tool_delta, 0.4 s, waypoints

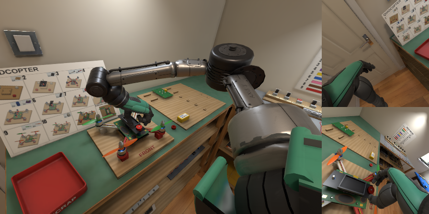R -52 326 397, 7 100 3, 86 -8 51, 32, tips 15 24 124, 24 70 125, 7 71 125, -10 41 65, -21 39 59. L -464 219 -37, -1 100 1, 71 1 -71, 96, tips 15 12 123, 21 -106 124, 4 -106 125, -13 -107 122, -28 -104 102. Base. Head -46 26. Camera 1304, 5 52 85, 99 -10 0

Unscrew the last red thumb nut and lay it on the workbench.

R501499512499499514500t500500500r500500500l501500499 L501501500 B500500500 E501500
